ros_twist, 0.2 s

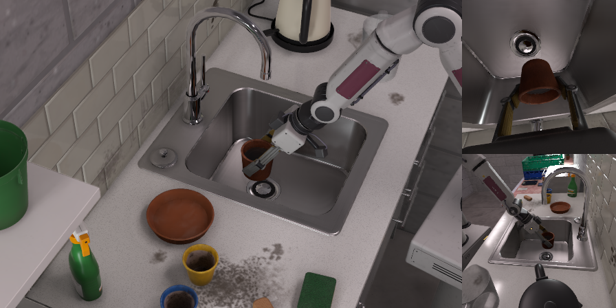R 581 173 871, 55 17 -82, -30 95 0, 80. Camera -102 1331 2241, 38 -59 -71, -83 -56 2

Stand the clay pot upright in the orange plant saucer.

twist: {linear: {x: -0.022, y: 0.096, z: 0.191}, angular: {x: -0.01, y: 0.01, z: 0.16}}
gripper: {position: 0.072}
